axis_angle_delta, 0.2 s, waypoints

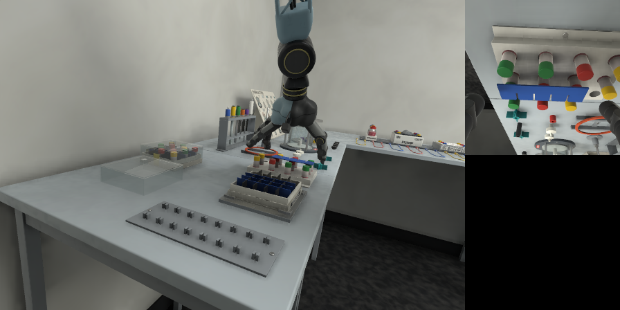R 508 -142 93, 1 -50 -86, 100 0 1, 140, tips 0 -83 176, 30 125 156, 0 81 178, -30 125 157. Camera 352 608 235, 41 -88 -23, -89 -44 9

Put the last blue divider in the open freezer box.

position: 0.0 0.0 -2.1; rotation: 0.01 0.02 1.00 0.9; gripper: 14.0; thumb: 0.0 0.0 0.0; index: 0.0 -0.1 0.0; middle: 0.0 0.0 0.0; ring: 0.0 0.0 0.0
